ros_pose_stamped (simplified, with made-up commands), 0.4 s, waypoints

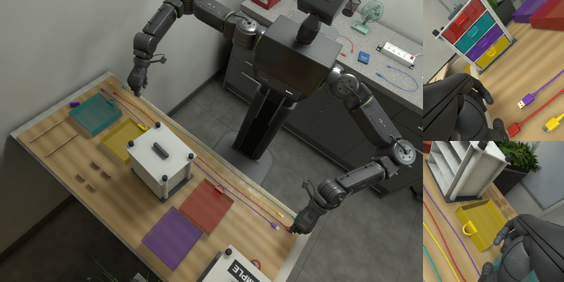R 421 -471 153, 0 0 -100, 97 24 0, 19, tips 14 15 90, 14 58 91, 5 36 62, -8 34 55, -18 33 50. L 523 324 74, 8 -1 -100, -99 12 -8, 15, tips 14 -19 90, 14 -57 91, 5 -36 62, -9 -33 55, -18 -33 50. Base. Camera 936 69 1010, -49 -17 -85, -53 84 14
right_pose: {position: {x: 0.4208, y: -0.4713, z: 0.1527}, orientation: {x: -0.616, y: -0.788, z: 0.001, w: 0.002}}
right_gripper: {position: 0.0190}
right_thumb: {thumb_x: 0.0135, thumb_y: 0.0154, thumb_z: 0.0903}
right_index: {index_x: 0.0144, index_y: 0.0575, index_z: 0.0913}
right_middle: {middle_x: 0.0050, middle_y: 0.0365, middle_z: 0.0618}
right_ring: {ring_x: -0.0081, ring_y: 0.0341, ring_z: 0.0552}
right_little: {little_x: -0.0181, little_y: 0.0330, little_z: 0.0498}
left_pose: {position: {x: 0.5231, y: 0.3245, z: 0.0739}, orientation: {x: -0.662, y: 0.749, z: -0.031, w: 0.026}}
left_gripper: {position: 0.0149}
left_thumb: {thumb_x: 0.0140, thumb_y: -0.0191, thumb_z: 0.0899}
left_index: {index_x: 0.0145, index_y: -0.0569, index_z: 0.0907}
left_middle: {middle_x: 0.0051, middle_y: -0.0364, middle_z: 0.0623}
left_ring: {ring_x: -0.0086, ring_y: -0.0334, ring_z: 0.0554}
left_little: {little_x: -0.0178, little_y: -0.0328, little_z: 0.0497}
base: {forward: 0.0000, left: 0.0000, turn_left: 0.000}

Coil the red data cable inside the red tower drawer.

right_pose: {position: {x: 0.4207, y: -0.5906, z: 0.1031}, orientation: {x: -0.691, y: -0.722, z: 0.001, w: -0.002}}
right_gripper: {position: 0.0155}
right_thumb: {thumb_x: 0.0135, thumb_y: 0.0188, thumb_z: 0.0895}
right_index: {index_x: 0.0141, index_y: 0.0571, index_z: 0.0907}
right_middle: {middle_x: 0.0049, middle_y: 0.0373, middle_z: 0.0624}
right_ring: {ring_x: -0.0081, ring_y: 0.0341, ring_z: 0.0551}
right_little: {little_x: -0.0179, little_y: 0.0330, little_z: 0.0496}
left_pose: {position: {x: 0.5205, y: 0.3381, z: 0.0577}, orientation: {x: -0.675, y: 0.738, z: 0.000, w: -0.001}}
left_gripper: {position: 0.0152}
left_thumb: {thumb_x: 0.0140, thumb_y: -0.0197, thumb_z: 0.0905}
left_index: {index_x: 0.0138, index_y: -0.0589, index_z: 0.0914}
left_middle: {middle_x: 0.0051, middle_y: -0.0364, middle_z: 0.0625}
left_ring: {ring_x: -0.0086, ring_y: -0.0338, ring_z: 0.0557}
left_little: {little_x: -0.0176, little_y: -0.0329, little_z: 0.0503}
base: {forward: 0.0000, left: -0.0001, turn_left: 0.000}
